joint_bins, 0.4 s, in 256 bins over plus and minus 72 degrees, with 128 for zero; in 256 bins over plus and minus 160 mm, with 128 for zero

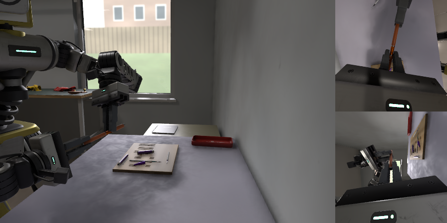R joints -1 30 -9 101 -56 64 -9, 393 -110 140, 22 97 10, 20 6 -98, 8. L joints 64 25 -68 112 -115 82 -27, 412 -20 158, 19 -40 -90, -93 22 -30, 11. Torso joints 363. Base. Camera 780 -617 334, -31 93 -19, 95 31 0

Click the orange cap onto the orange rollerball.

128 128 128 128 128 128 128 1 128 128 128 128 128 128 128 0 128 128 128 128
